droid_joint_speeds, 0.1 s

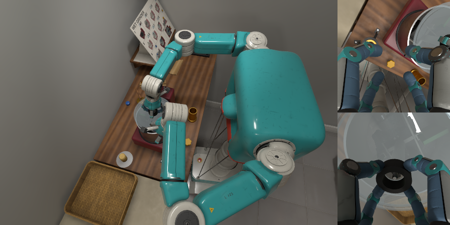R joints 90 22 -73 78 84 -91 -18, 489 -11 1111, 12 -4 -99, -2 100 -4, 40, tips 0 -25 121, 26 0 122, 0 28 122, -27 0 122. L joints 84 57 -58 123 86 -91 -116, 412 150 1199, 29 -10 -95, 89 -32 31, 46, tips 0 30 123, 30 0 123, 0 -30 123, -30 0 123. Torso joints 578. Base. Camera 305 456 1885, 11 -51 -85, -99 -13 -5

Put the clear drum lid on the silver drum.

[-0.15, -0.03, 0.03, -0.10, 0.04, 0.08, -0.02, 0.80, 0.000, 0.000, 0.000, 0.000, 0.000, 0.000, 0.000, 0.000, 0.000, 0.000, 0.000, 0.000, 0.00, -0.01, 0.00, -0.01, 0.00, 0.00, 0.00, 0.64, 0.000, 0.000, 0.000, 0.000, 0.000, 0.000, 0.000, 0.000, 0.000, 0.000, 0.000, 0.000, 0.000, 0.000, 0.000, 0.00]
